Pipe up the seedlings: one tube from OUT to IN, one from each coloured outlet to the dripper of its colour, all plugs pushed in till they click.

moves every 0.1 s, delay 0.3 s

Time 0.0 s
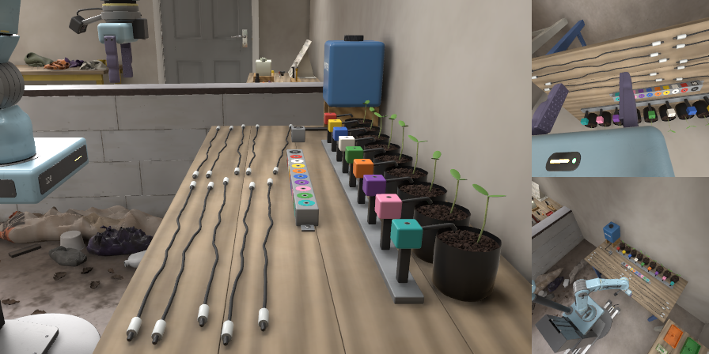C518 R435524473501600500500500600072e373436512

hold
B504500500
B515500500
B530500500
B544500500
B553500500
B556500500
B555500500
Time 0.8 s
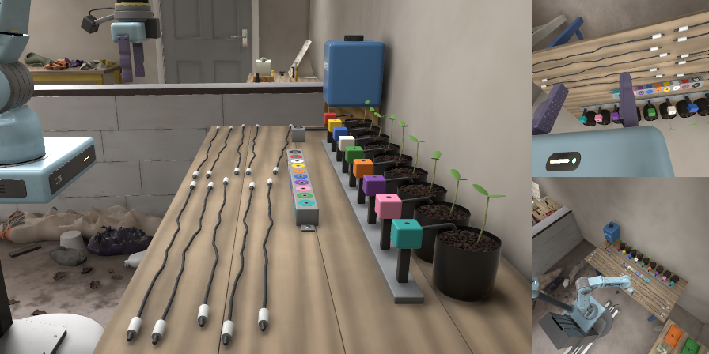C518 R446524473501600500500500600072e384436512

B550500500
B542500500
B525500500
hold
hold
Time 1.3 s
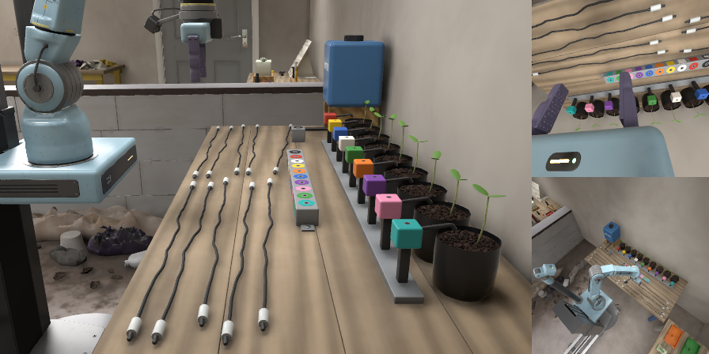C518 R474524473500600500499500600072e412436512

hold
hold
hold
hold
hold
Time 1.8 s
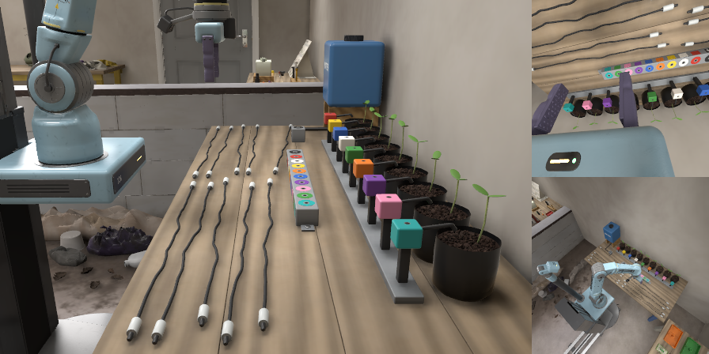C518 R476524473501600500500500600072e414436512

R504507506500494498460
R509515512500486496460
R513521517501480494460
R514524519502477493461
R515525520503475492500
R516524520503475492500
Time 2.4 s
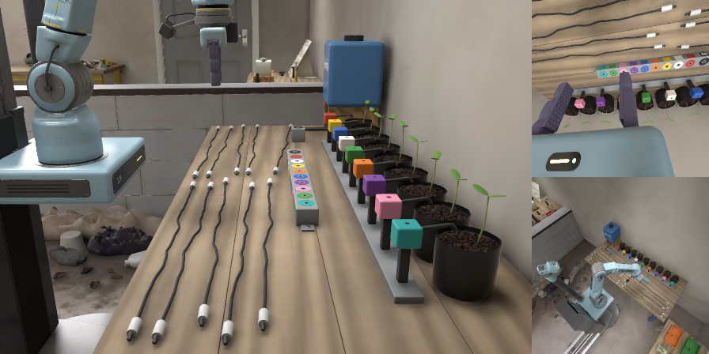C518 R479528476504600500486500599052e416437512

R516525520504475492500
R516525520504475493500
R515525520505475493500
R515525520506475494500
R515526519507474494500
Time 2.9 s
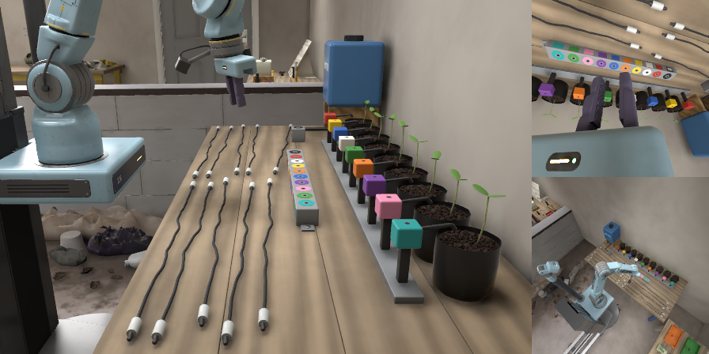C518 R487542487515598511443500582019e424440508

R515527518507475495500
R513529516507475496500
R512530514508475496500
R510533512509474497500e529528474
R508532509508476498500
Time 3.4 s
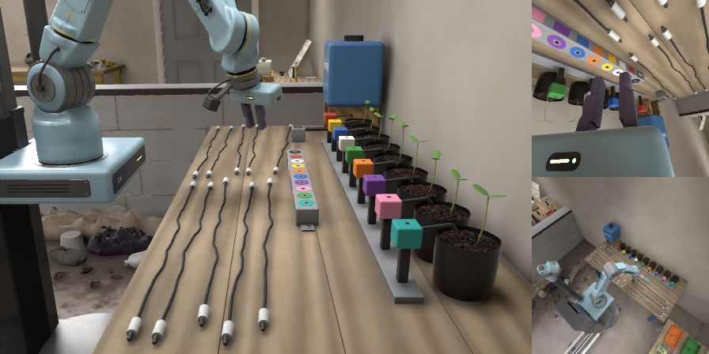C518 R495556497515594529412500547019e436448497

R506530508506480498500
R505526505505485499500
R503515503503492500500
R501505501
hold
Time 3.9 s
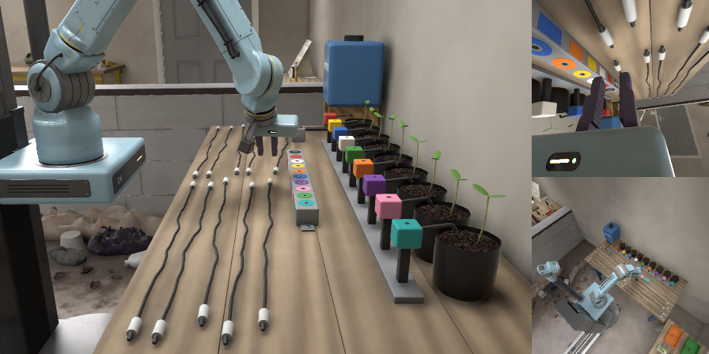C518 R499573503502589545400500505019e451463485

hold
R501511498
R502522497
R502527497
R500525499
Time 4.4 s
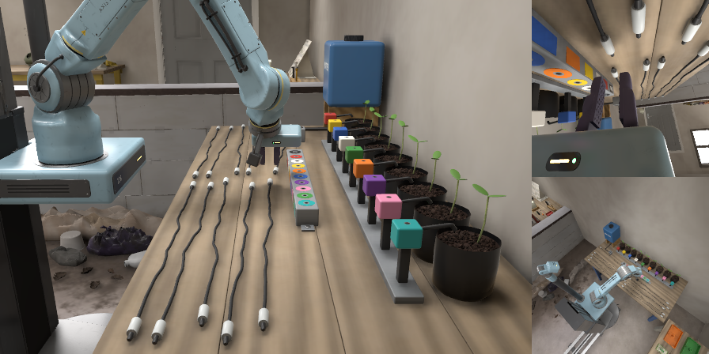C518 R500576503500588547400500501019e452466484

R500517500
R500508500
hold
hold
R500500500500500500481
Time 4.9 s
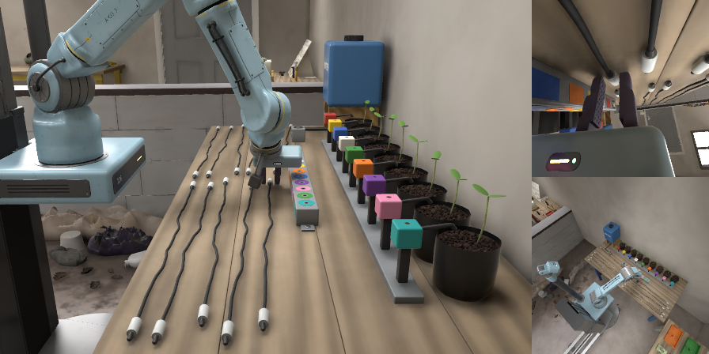C518 R500587503500588547400499501019e457473480

hold
hold
hold
hold
hold
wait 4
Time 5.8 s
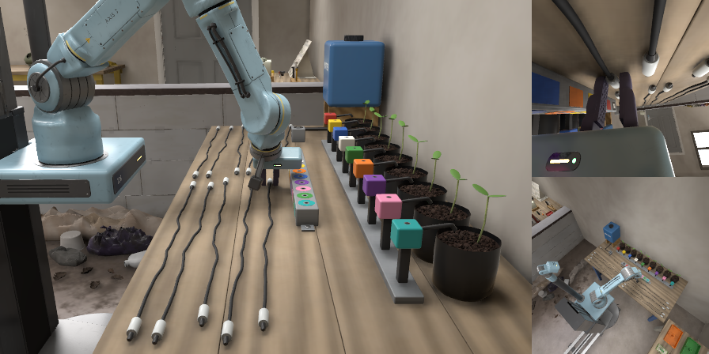C518 R500587503500588547400500501012e457473480

hold
hold
R500490499497497500500
R500480499494493499500
R500480500488488499500
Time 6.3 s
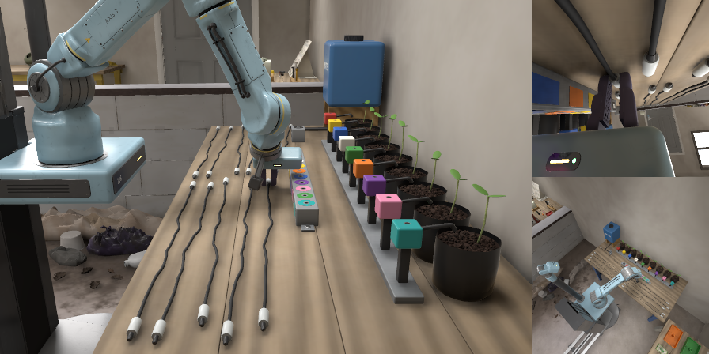C518 R500587503500588547400500501011e457473480

R500486499484484499500
R501489499481481497500
R501490498481480496500
R501491499481480494500e496486541
R502491499482481493500
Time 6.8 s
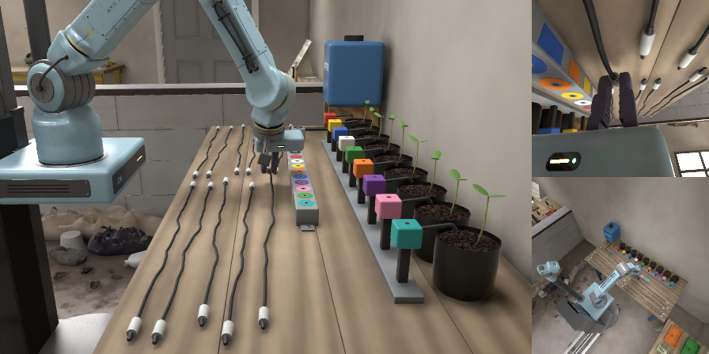C518 R500579502495597525403500478011e455464495

R501491499482481492500
R502491498483481491500
R502491499484481489500
R502491499484480488500
R503491500485480487500
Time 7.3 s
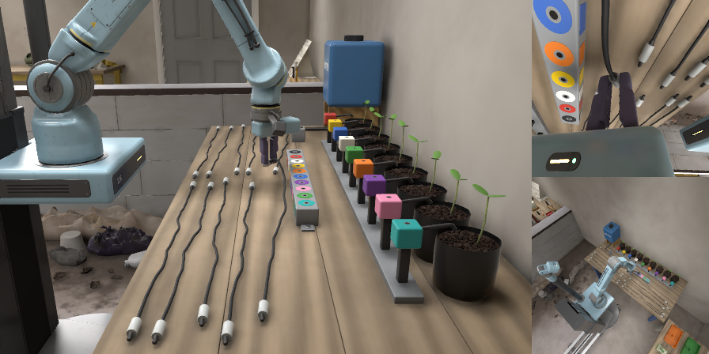C518 R501575501504600494415500448011e452459511

R503491500487481486500
R503491499488481485500
R504491499489481485500
R504491500490481484500
R504491500491481483500e502510528
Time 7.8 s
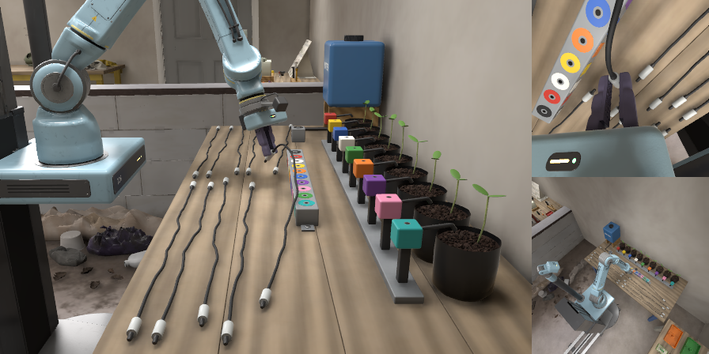C518 R502569501537589475442501418011e446455534

R505491501492481482500e506510516
R506493500493481482500e512512504
R507497500495481482500e519513488
R507502500497482482500e525515473
R506507499498484484500e528519470
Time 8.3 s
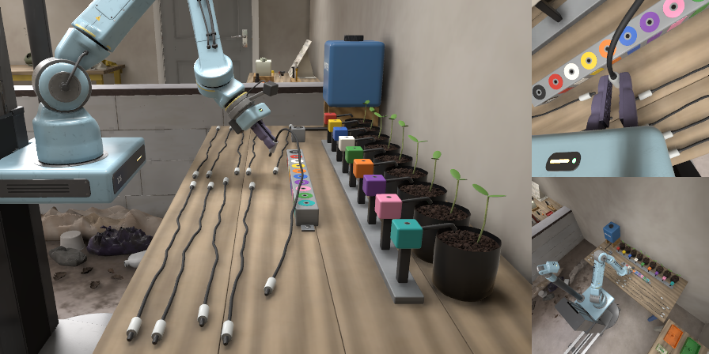C518 R505564501570569481474500403011e447459545

R505509500499487486500e528522474
R503507501500492491500
hold
hold
hold
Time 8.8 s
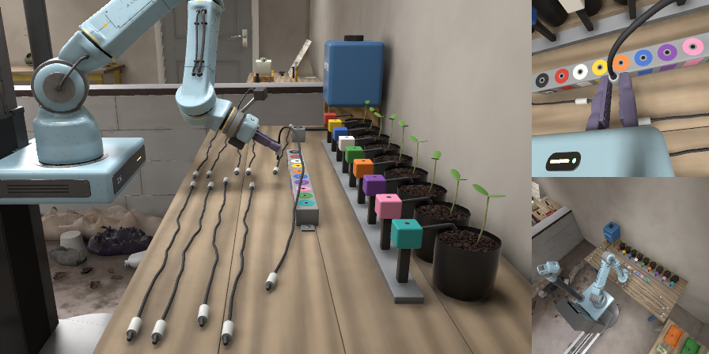C518 R508567501588547499499500400011e460468534

hold
hold
hold
hold
hold
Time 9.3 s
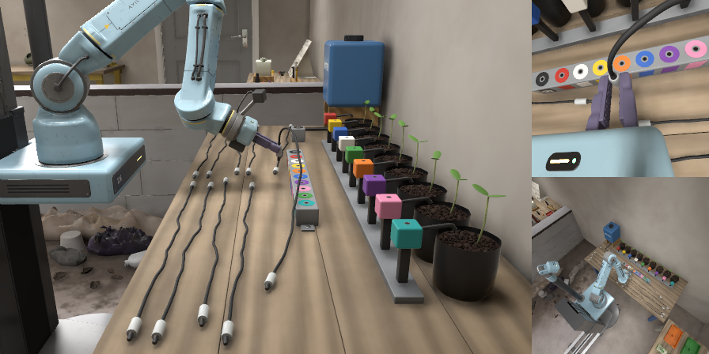C518 R508567501588547500500500400011e460469533

hold
hold
hold
hold
hold
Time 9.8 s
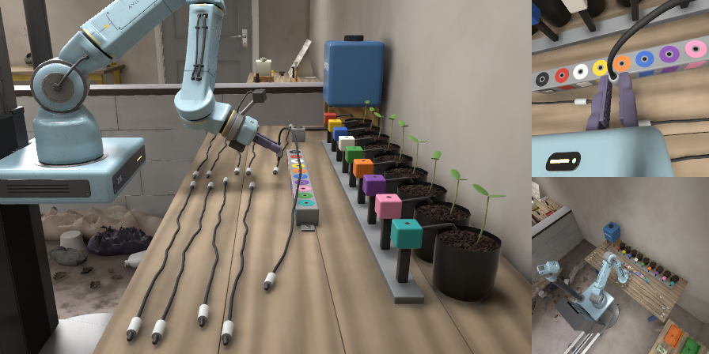C518 R508567501588547500500500400011e460469533

hold
hold
hold
R514501498
R526503497
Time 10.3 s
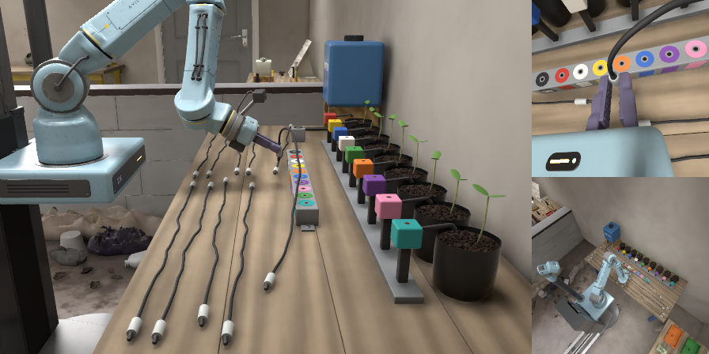C518 R508567501588547500500500400011e460469533

R529507498
R522510499
R513510499
R504508499
R500507500
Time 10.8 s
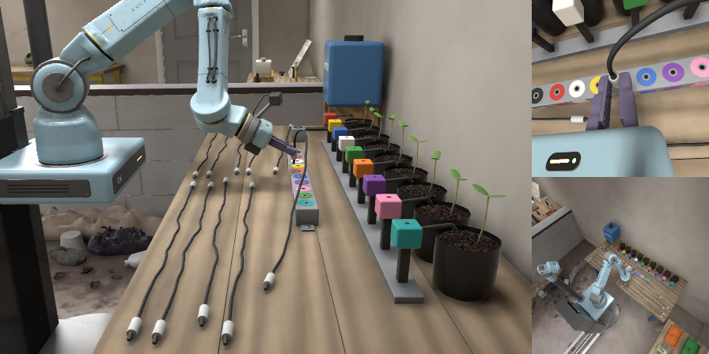C518 R518570501588547500500500400011e463473535

R500508500
R500509500
R500509500
R500510500
R500511499
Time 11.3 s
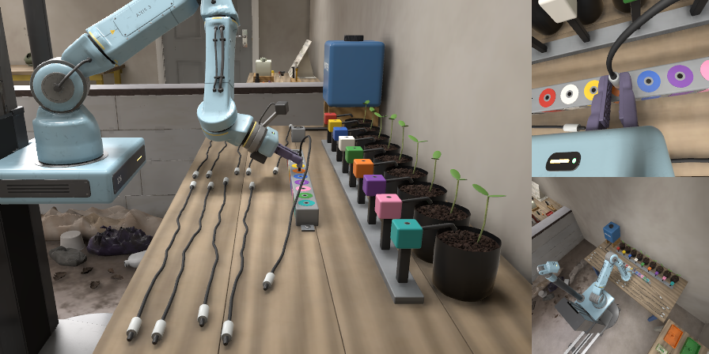C518 R520574501588547500500500400011e466477534

R500509499
hold
hold
R500503500
R500500500
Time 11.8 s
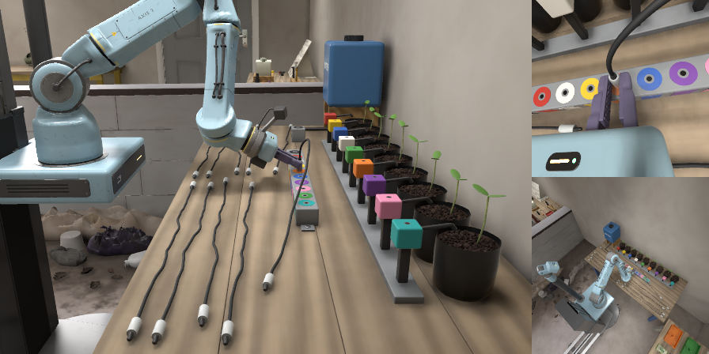C518 R519576500589545500500500400011e468479534

R500499500
hold
hold
R500499500500500500514
R500499500500500500508
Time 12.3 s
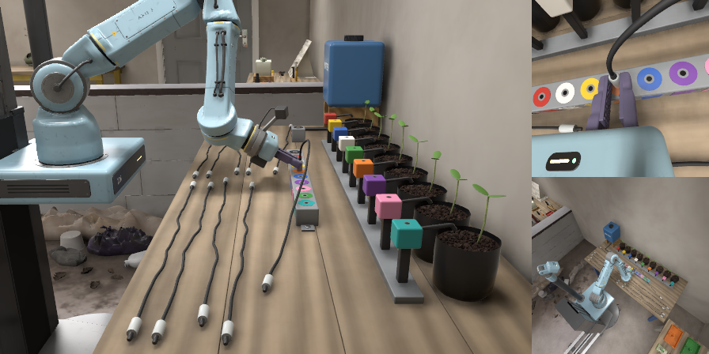C518 R520576501588547500500500400011e467478534

hold
hold
R494496500500499500500
R483489498
R477483491500495502500
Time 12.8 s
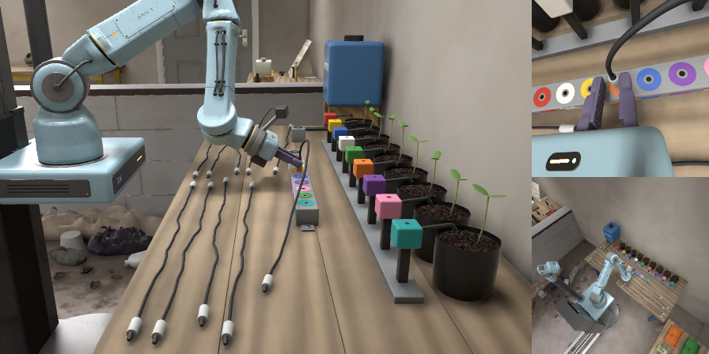C518 R520575500588547500500500400019e467478534

R479483482500487506500
R483486474499481508500e492484468
R489491467499479509500e498493468
R495496462498480511500
R498498455496479512500
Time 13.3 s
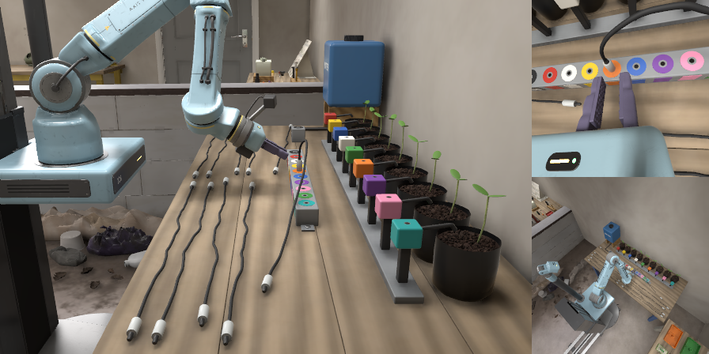C518 R510568493584553514517499401019e462470525

R497498451494478513500
R496498449493478514500
R496497449491478515500
R497497449489479515500e512522478
R497498449487480515500
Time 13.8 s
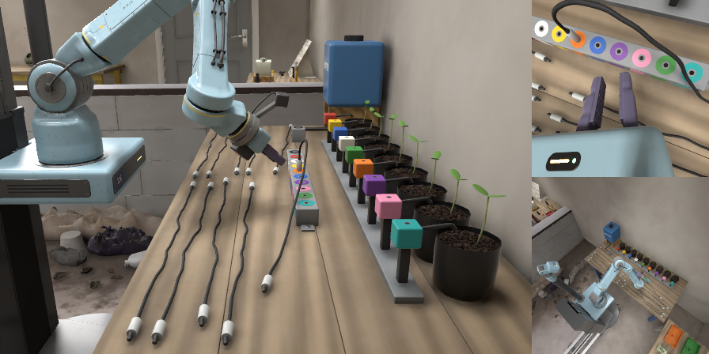C518 R508566470559572537554499416019e465473507

R497498450486482514500
R497498450484483513500
R497498451483484513500
R497498451481484513500
R497498450479485511500
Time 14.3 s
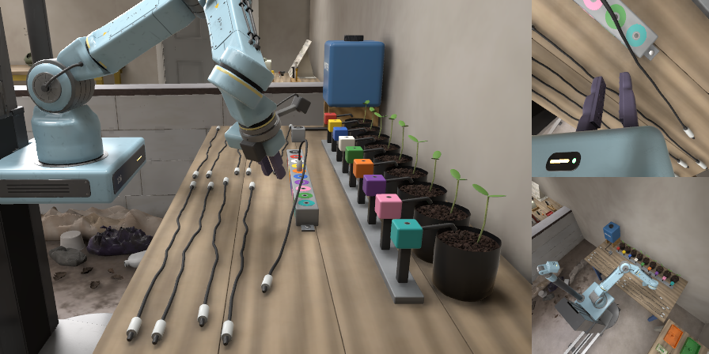C518 R506564442524592532580500441019e470485496

R497498452479486510500e511529495
R497502453477487510500e512532499
R498508455476488509500e512533502
R498515458476489507500e513537505
R498521461476491506500
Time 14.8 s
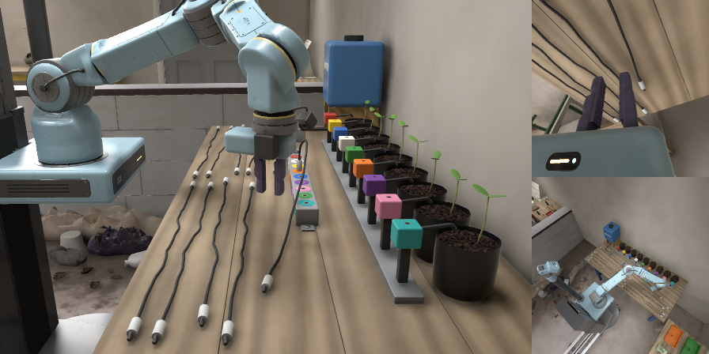C518 R505564415498600497594501465019e476500491

R498524466477492505500
R499521473482494503500
R499513483489497502500
R499506493
R500501499
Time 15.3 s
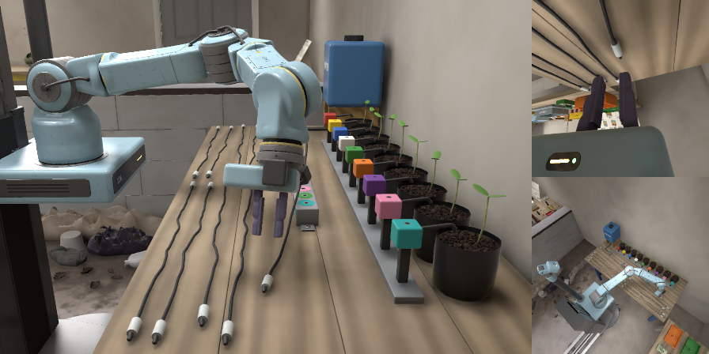C518 R504573395491590458598500481019e481520493

R500500500499500499500
hold
hold
R501512500500499500500
R502523501
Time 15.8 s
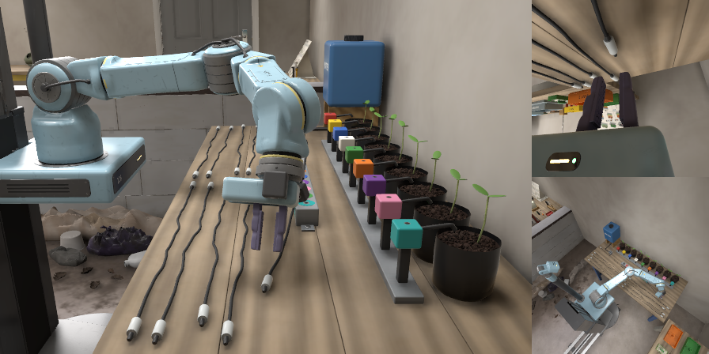C518 R504575394491588454598500481019e482522493

R501529500500499500500
R500526500500499500500
R500518500
R501508500
hold
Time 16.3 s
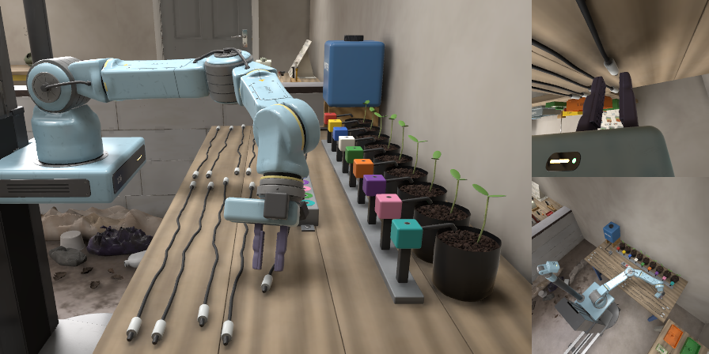C518 R504586394492588453599500483019e482528493

hold
R499500500500500500481
hold
hold
hold
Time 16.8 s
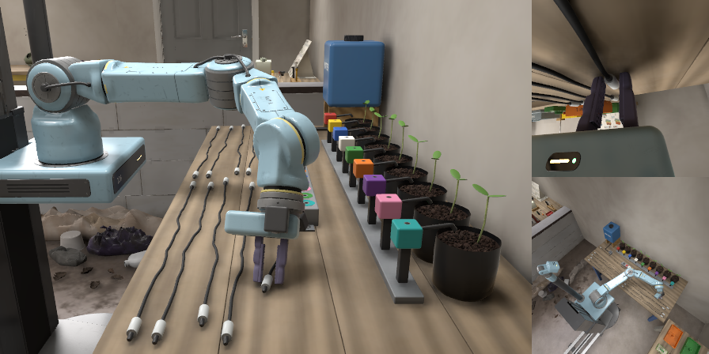C518 R504588394492588453599500483019e482529493

hold
hold
hold
hold
R500485500502501500500
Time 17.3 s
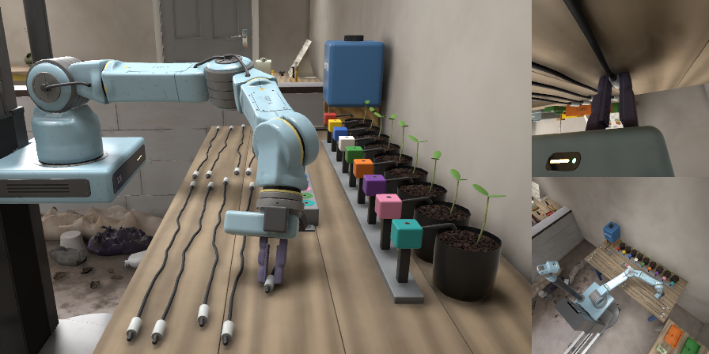C518 R504588394492588453599500483011e482529493

R501469501505504499500
R503458503512511496500
R507457507518516494500
R512456513520519493500
R517459521520519492500
R522464526520519490500
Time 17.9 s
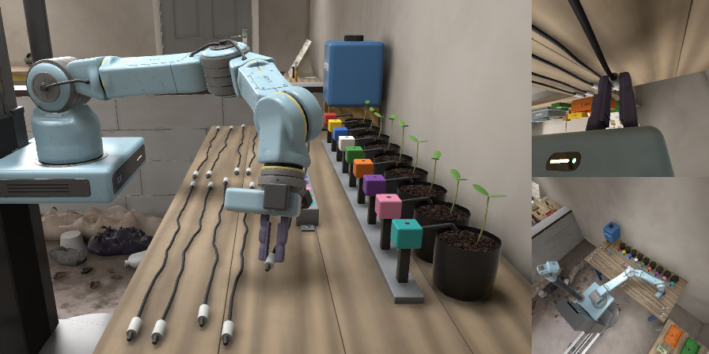C518 R505574395491593465596499472011e478515485

R524468528519519489500
R527469530518519487500
R527470531517519486500
R526472533516519484500
R525475536515519483500
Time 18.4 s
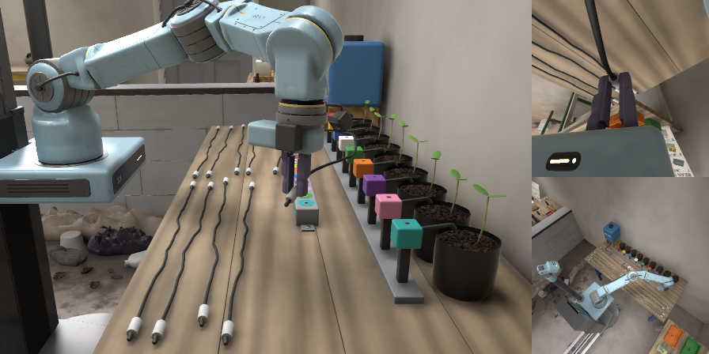C518 R515554407502600502580500440011e469499474

R523480541514518483500
R520485544513519482500e500470540
R516492545510518481500
R511498543508517482500
R508503545507518482500
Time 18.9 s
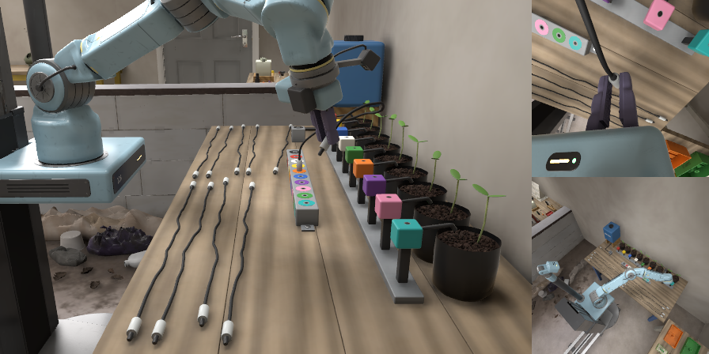C518 R528541427536590523554500416011e467484486

R507507546507518481500
R507512545505518480500e496486543
R508517543503518480500e495489536
R509521538502516482500e498496527
R508522526501513486500e505506520
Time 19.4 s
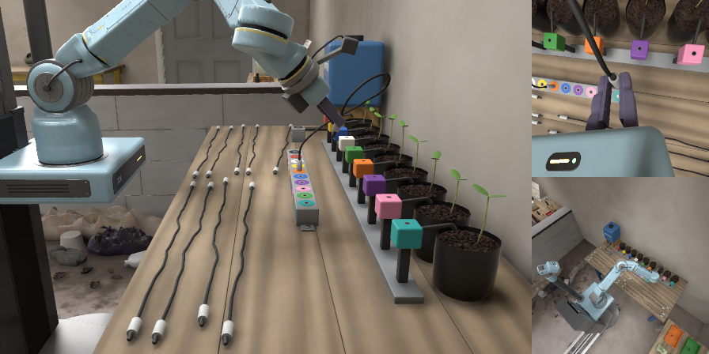C518 R534542451572568517523500403011e464472510

R506516515500508492500
R503507507
R500501500500500499500
hold
hold
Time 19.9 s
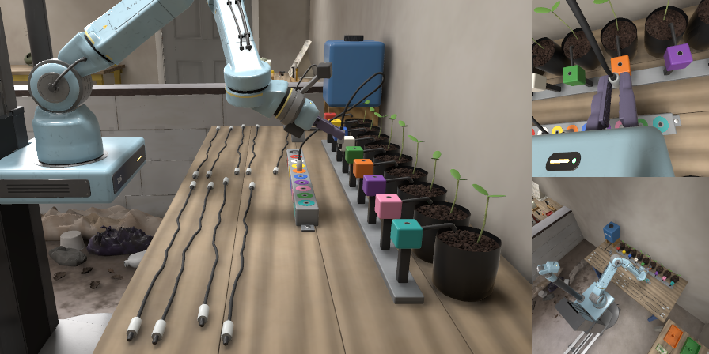C518 R537551466588548500500500400011e465473520

hold
R513500499
R525502499
R528508499
R521511499
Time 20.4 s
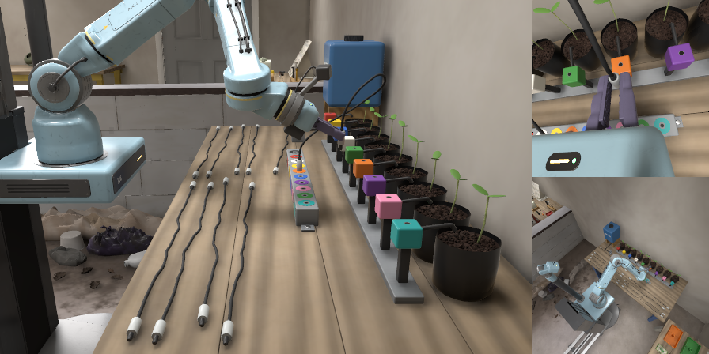C518 R539551466588547500501500400011e466474519

R512510498
R504508499
R500507500
R500508501
R500509500
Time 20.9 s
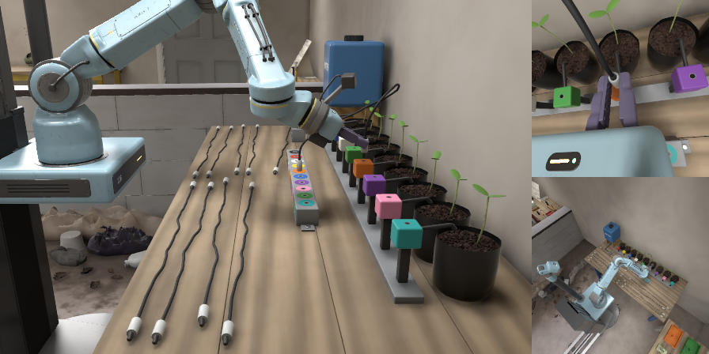C518 R549556465588547500500500400011e470480519

R500509499
R500510499
R500512499
R500511499
hold
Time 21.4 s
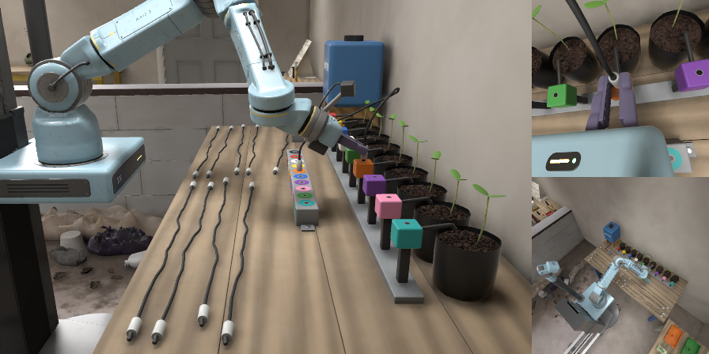C518 R549559466589546501501500400011e472483518

hold
R500503499
R500499499
R500498499
hold
hold
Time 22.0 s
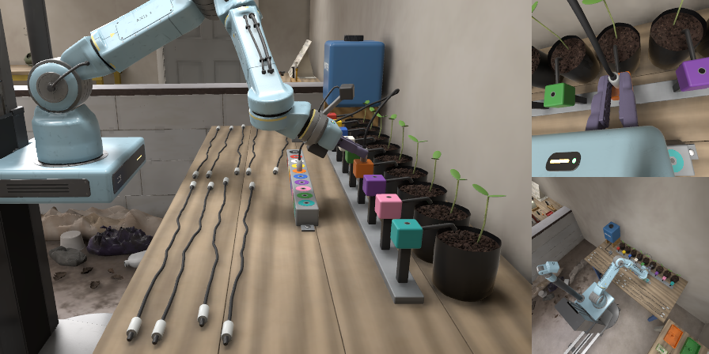C518 R549560466589546501501500400011e472483518

R500498499500501500514
R500498499500501500508
hold
R500501501
R494497500
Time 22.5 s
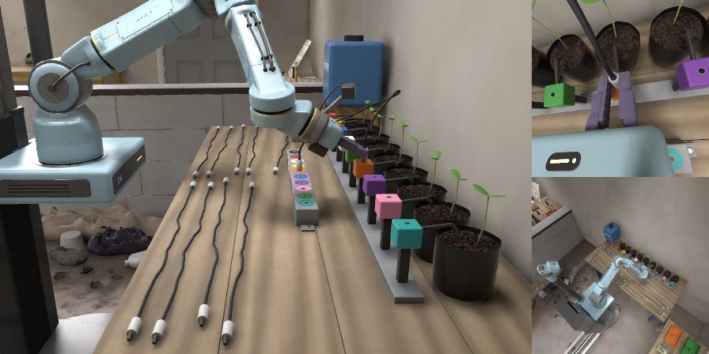C518 R549559465588547500500500400018e472483518

R483489499500500502500
R475483499500502507500
R473483502501506516500e485479524
R474486504502509522500e488488537
R475489506502510524500e492496540
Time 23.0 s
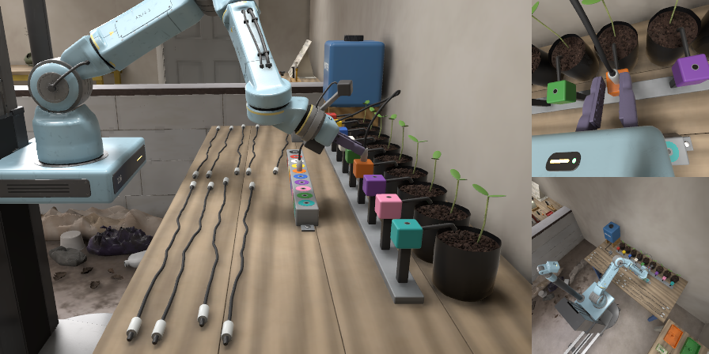C518 R544556465587549499499500400019e468477520

R475491506503511523500e495502537
R474493508504513523500e494501531
R472494510505514523500e493499523
R471494510506515523500e494499517
R471495512507517523500e496501514
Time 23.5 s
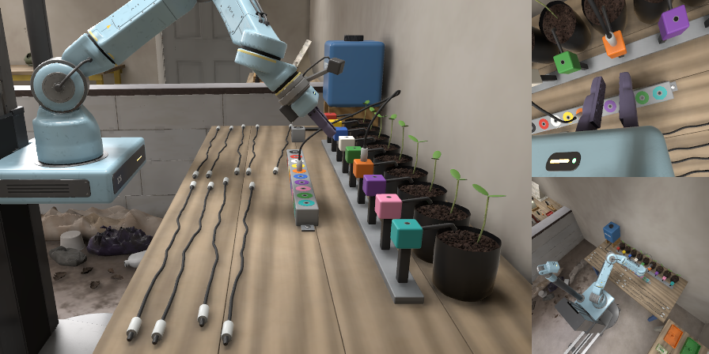C518 R530550468561579490483501402019e463474538

R470498515508518522500e499502511
R470501517510519521500e500503507
R473506519511520519500
R475509520512521518500
R476512522512522516500
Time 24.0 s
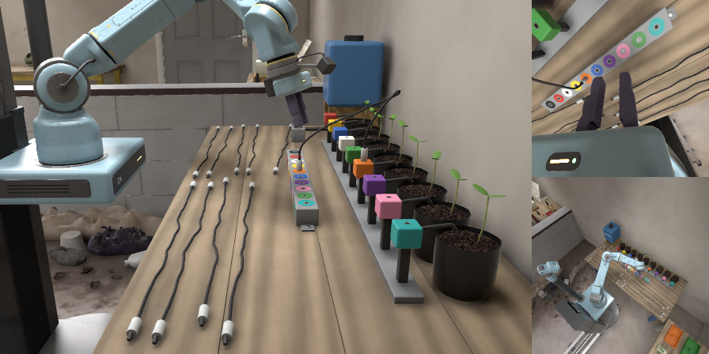C518 R514547474521597490455500411019e461474545

R478515521512523513500
R480519521513524512500
R482520519514524510500
R484522517514525508500
R485524514513525506500
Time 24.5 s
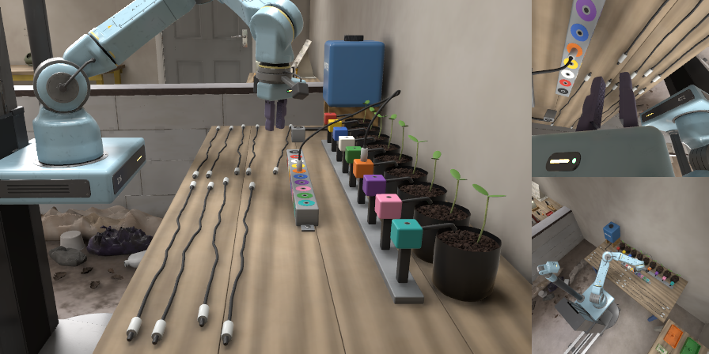C518 R501554485492599509423500436019e462474542

R487526511512526504500
R489526509511526502500e508507485
R490525508509523501500
R491524507507519501500
R494516504504512500500
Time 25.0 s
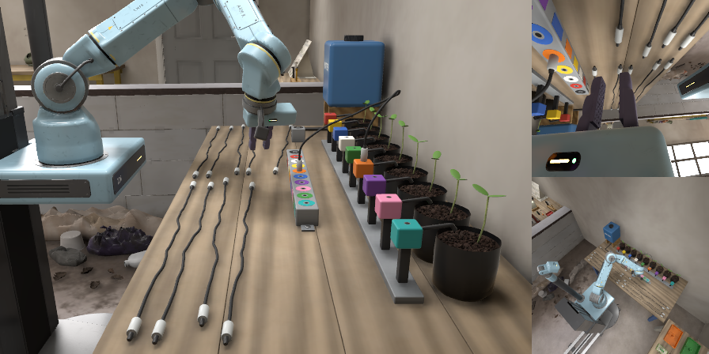C518 R493567493492592538402500479019e466476533

R497507502
hold
R500500500
hold
R501508500
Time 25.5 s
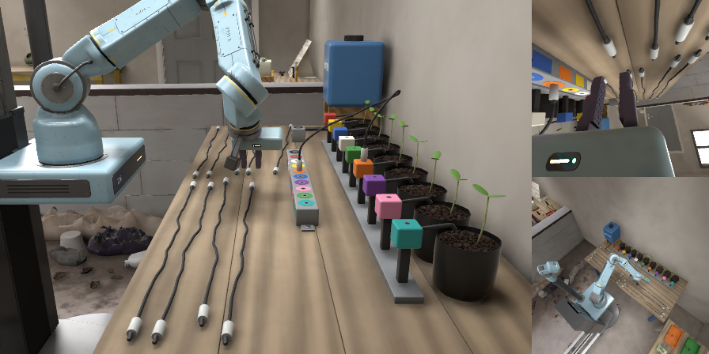C518 R490575496501588547400500502019e468478530

R502519501
R502527501
R501527500500499500500
R500520499
R500510500
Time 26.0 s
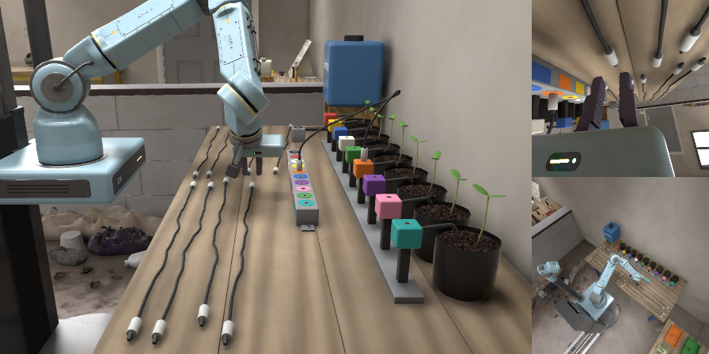C518 R490582496501588547400500502019e471483530

hold
R500501500
R500500500500500500481
R500500500
hold
